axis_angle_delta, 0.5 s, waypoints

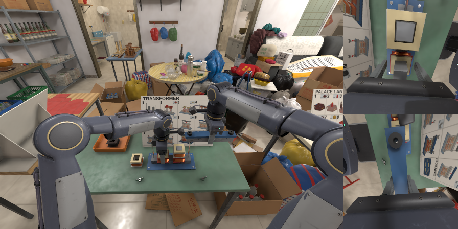R 471 -172 192, 0 0 -100, 100 1 0, 32. L 478 40 70, 0 0 -100, -100 -2 0, 76. Base. Camera 61 -2 627, 80 -1 -60, -1 -100 0

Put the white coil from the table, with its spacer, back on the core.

right position: 0.0 0.0 0.5; rotation: -0.76 -0.65 -0.03 0.1; gripper: 1.9
left position: -0.1 6.7 5.0; rotation: 0.00 -0.12 -0.99 0.6
base: 0.0 0.0 0.0
